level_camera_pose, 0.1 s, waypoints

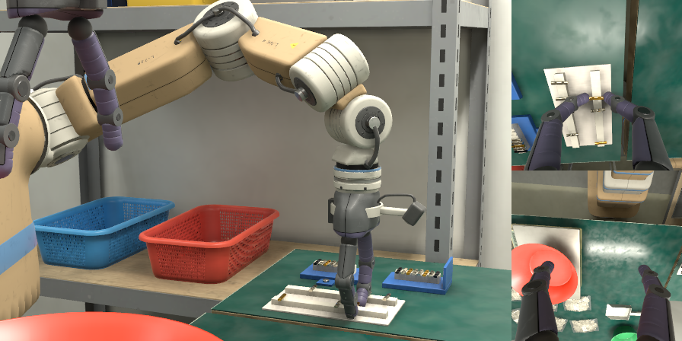R -150 80 612, 0 100 0, 36 0 93, 126, tips 0 -74 146, 0 74 147. L 127 336 988, 0 100 0, -42 0 -91, 20, tips 0 18 146, 0 -19 147. Base. Camera 355, 0 16 99, 100 1 0
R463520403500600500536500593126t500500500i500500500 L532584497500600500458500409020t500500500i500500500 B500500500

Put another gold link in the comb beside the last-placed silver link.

L532581497501600500458500409005t500496499i500506498
